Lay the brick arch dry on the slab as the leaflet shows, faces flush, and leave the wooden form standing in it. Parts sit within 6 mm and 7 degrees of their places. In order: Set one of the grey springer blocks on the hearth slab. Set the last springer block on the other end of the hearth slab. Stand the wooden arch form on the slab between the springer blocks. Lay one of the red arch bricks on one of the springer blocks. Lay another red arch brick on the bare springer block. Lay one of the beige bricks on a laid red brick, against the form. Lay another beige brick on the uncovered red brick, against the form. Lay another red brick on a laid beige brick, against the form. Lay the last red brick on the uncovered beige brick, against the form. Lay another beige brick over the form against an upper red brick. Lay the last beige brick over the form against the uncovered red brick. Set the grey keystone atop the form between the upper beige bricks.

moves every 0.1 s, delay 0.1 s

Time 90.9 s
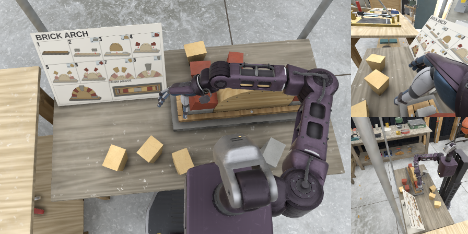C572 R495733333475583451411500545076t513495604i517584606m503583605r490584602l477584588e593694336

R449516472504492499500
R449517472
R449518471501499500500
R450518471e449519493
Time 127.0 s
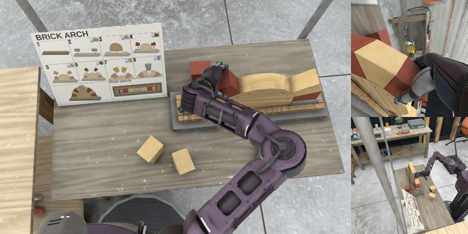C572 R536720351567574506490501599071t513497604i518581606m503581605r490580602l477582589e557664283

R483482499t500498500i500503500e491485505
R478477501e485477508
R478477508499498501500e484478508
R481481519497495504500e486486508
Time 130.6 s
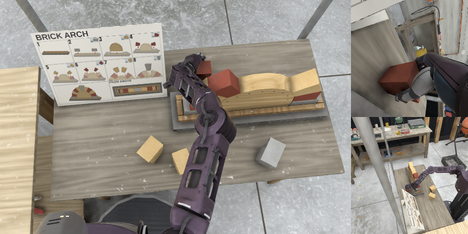C572 R521763385550586503494500600061t513500605i517573605m503574605r489576602l477577591e525691306

Ri500499500m500495500r500495500l500494501
Rt500502500m500500499r500493500l500495500
Rt500513501i500495500m500498500l499499499
Rt501529498i500487499m500494499l499505499
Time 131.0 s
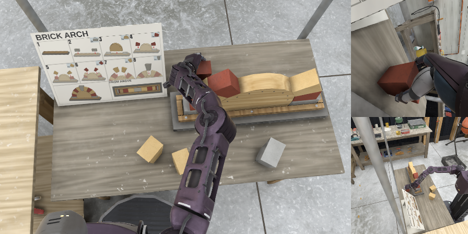C572 R521763385550586503494500600059t513500604i517572605m503572605r489571603l478568593e525691306

Rt503543490i500478496m500488498r501495499
Rt503542488i500477495m500488497r501493499l500504499
Rt504543486i499474494m501485497
hold
hold
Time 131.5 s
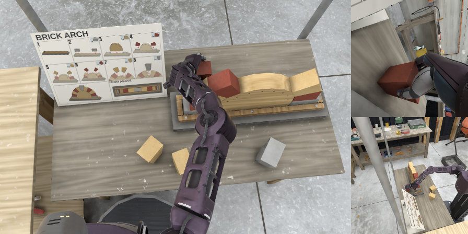C572 R522763385550586503494500600048t513508605i517569605m504570605r489570602l477572592e525691306

Rm500485497
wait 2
R499494500
R499488500
R497477501
R495467502
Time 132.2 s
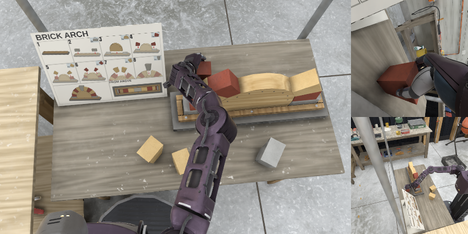C572 R521762385550587503494500600048t515508605i517570605m503569605r489569602l477572592e526690306

R488455505t499543486i500474494r500493499
R484449509e494472503
R480445512503499505500e495471503
R479443513505498511500t497543486e501473500
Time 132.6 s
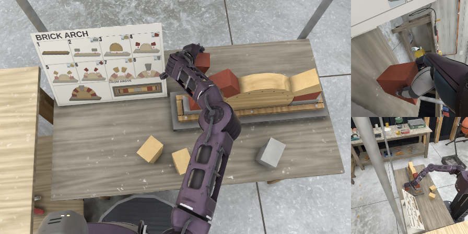C572 R518746387550587503494500600048t517508605i517569605m503569605r489568602l477572592e526681307

R481440513506498515500e505474497
R484440512504497515500
R488439510503497516500
R493439506501497516500
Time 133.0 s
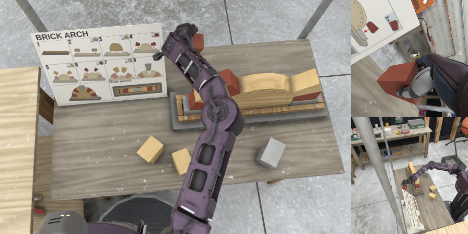C572 R511725393534593510492492599048t515508605i517569605m503569605r489568602l477572592e527671306

R503445501500498514500
R510454496499498512500
R514466493499499510500t498543485r501493499
R513477492499499508500
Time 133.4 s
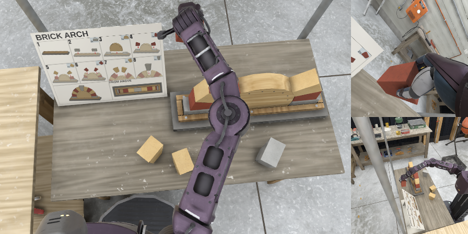C572 R510704395514598511490490599048t514508605i517569605m503569605r489569602l477572592e531664303

R508487494
hold
hold
hold
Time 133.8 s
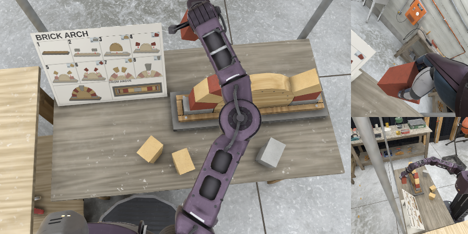C572 R514698393507599510490490599048t510507605i517568605m503569605r489569602l477572592e534663301

hold
R499497498500500500500t503544486r500493499
hold
B499495500
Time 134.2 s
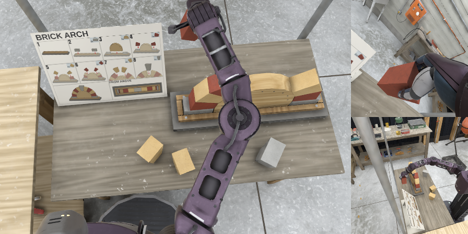C572 R514698393507599510490490599049t510507605i517568605m503569605r489569602l477572592e534663301

B496486500
B493475500
Rt504544486 B490466500
B487457500
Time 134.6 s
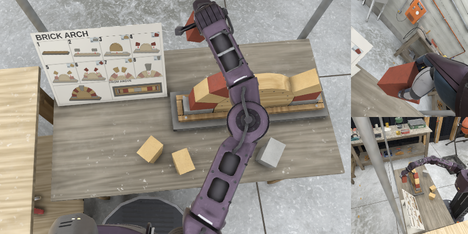C572 R521698391507599510490491599049t510507605i517568605m503569605r489569602l477572592e540663299

R501498497 B485451501
B484446501
B484442501
B483441500
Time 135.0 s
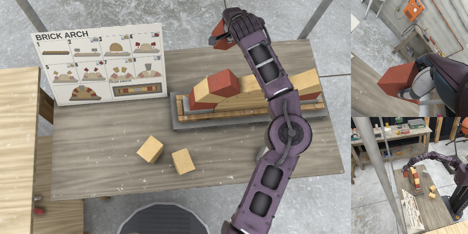C572 R539699384507599510490491599049t511507605i517568605m503569605r489569602l477572592e561663293

B483441500
B483443500
B485446501
Rt504544486 B486452501
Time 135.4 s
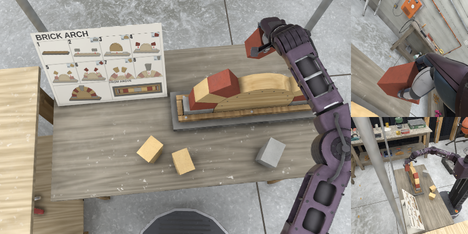C572 R568699375507599510490490599049t511507605i517568605m503569605r489569602l477572592e585663285

B488459500
B491468500
B494478500
B496487500
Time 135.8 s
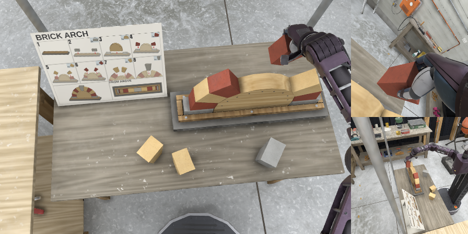C572 R584699370507599510490490599049t512507605i517568605m503569605r489569602l477572592e603663279

hold
hold
hold
hold
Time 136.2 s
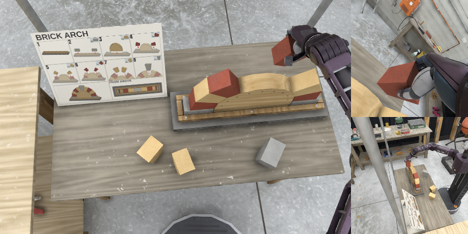C572 R585699370507599510490491599049t512507605i517569605m503569605r489569602l477572592e606663278

R501497498
hold
hold
hold
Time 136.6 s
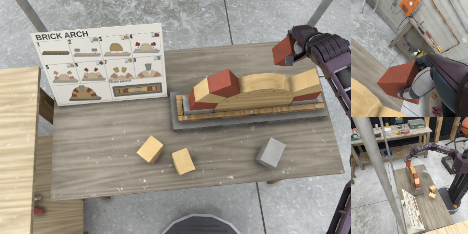C572 R586699370507599510490490599049t512507605i517569605m503569605r489569602l477572592e606663278

R506495493499500503500
R515495486498499506500
R523501479497499509500
R525509476496499512500
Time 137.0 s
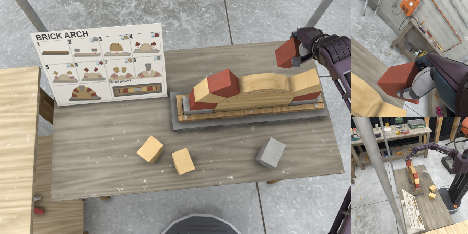C572 R589698367502600509489492599049t512507605i517569605m503569605r489569602l477572592e610664276

R524517477494499513500
R520520480494499512500
R513520486496499508500
R506517492498500505500
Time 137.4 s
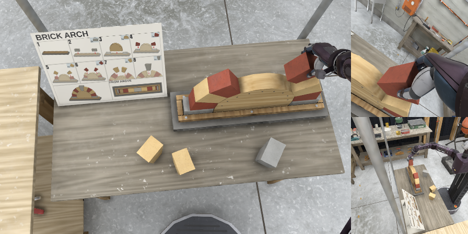C572 R597705359487599502489497599049t512507605i517569605m503569605r489569602l477572592e621669270

R501509496
R499502498499500501500
hold
hold
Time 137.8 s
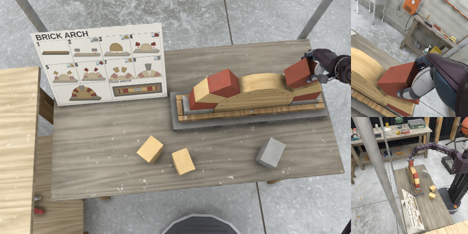C572 R599710357482598500489498599049t512507605i517569605m503569605r489569602l477572592e623672268

hold
hold
hold
R498496498
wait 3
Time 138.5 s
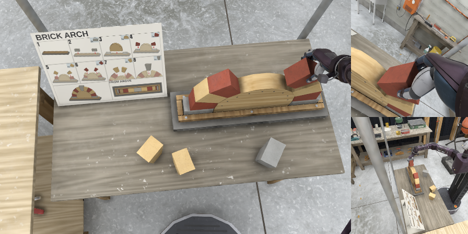C572 R599710357482598500489498599049t512507605i517569605m503569605r489569602l477572592e623672269

R500502498
R500508498
R500511498
R500511499500500501500
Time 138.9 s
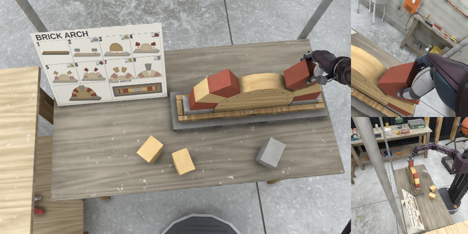C572 R599712357482598499489499599049t512507605i517569605m503569605r489569602l477572592e623673268

R500509499
R499506499
R499501499
R499499498
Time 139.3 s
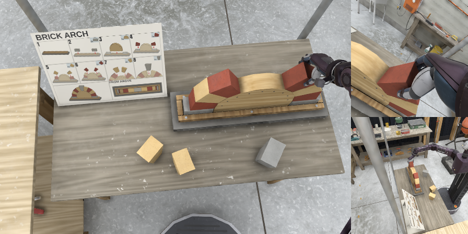C572 R600717357481598499489499599049t512507605i517568605m503569605r489569602l477572592e623676268

hold
hold
R499500498t502534492i501481497m501489497r500495500
Rt500512499i500494499m500496499r500498500
Rt500499500i500501500m500501500r500501500l500501500
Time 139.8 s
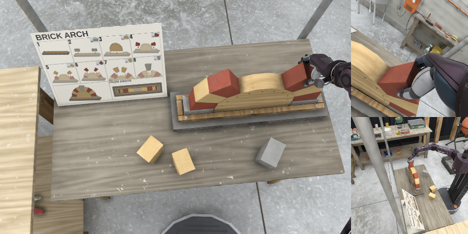C572 R599717357481598500489498599049t513507605i517569605m503569605r489569602l477572592e624676268

Rt500497500i499503500m500503500r500503500l500503499
Rt500495499i499505500m500505500r500505500l500505498
Rt500488499i500513500m500513500r500513500l500510496
R499499499t500492500i500510500m500510500r500509500l499508497
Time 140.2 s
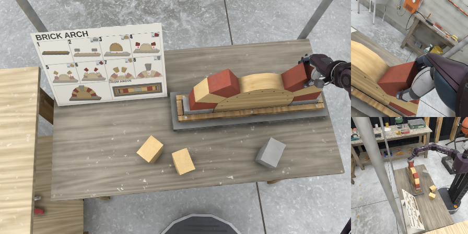C572 R600717357481598499489499599058t513503604i517573605m503573605r489573602l478575592e624676268

Rt500497500i501503500m500504500r501504500l499504498
R499497499t500498500i501502500m500503500r501503500l499503499e500495499
R501489499t500499500
R502479499r500503500l500502499
